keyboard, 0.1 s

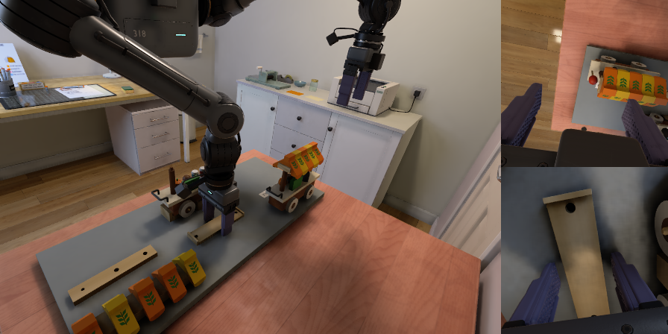R -42 454 478, 0 100 0, -73 0 69, 59. L 286 155 673, 0 100 0, -67 0 -74, 94. Base. Camera 486, 5 51 86, 100 -9 0

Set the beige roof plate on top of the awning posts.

R> x40
